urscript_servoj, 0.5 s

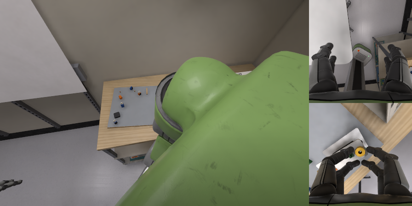R joints 91 -23 83 48 127 139 -132, 78 -597 130, 1 0 -100, -98 21 -1, 28, tips 19 -23 147, 18 22 146, -18 9 142, -18 -9 143. L joints 16 -2 75 45 107 163 -148, 515 322 202, 0 0 -100, 52 -85 0, 126, tips 18 74 147, 18 -74 147, -18 -74 147, -18 74 147. Torso joints 799. Base. Head -56 55. Camera 72 -60 775, 32 -48 -82, -83 -56 0
servoj([1.5857, -0.3983, 1.4486, 0.8460, 2.2187, 2.4315, -2.3029]) # right
rq_move(198) # right
set_thumb([0.019, -0.023, 0.147]) # right
set_index([0.018, 0.022, 0.146]) # right
set_middle([-0.018, 0.009, 0.142]) # right
set_ring([-0.018, -0.009, 0.143]) # right
servoj([0.2824, -0.0431, 1.3132, 0.7894, 1.8683, 2.8405, -2.5824]) # left
rq_move(0) # left
set_thumb([0.018, 0.074, 0.147]) # left
set_index([0.018, -0.074, 0.147]) # left
set_middle([-0.018, -0.074, 0.147]) # left
set_ring([-0.018, 0.074, 0.147]) # left
set_torso([0.799])
set_base([0.000, 0.000, 0.0000])
set_head([-0.9782, 0.9606])

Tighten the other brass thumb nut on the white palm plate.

servoj([1.5838, -0.3651, 1.4510, 0.7983, 2.2288, 2.4046, -2.4195]) # right
rq_move(194) # right
set_thumb([0.018, -0.023, 0.147]) # right
set_index([0.018, 0.023, 0.147]) # right
set_middle([-0.018, 0.022, 0.146]) # right
set_ring([-0.018, -0.023, 0.146]) # right
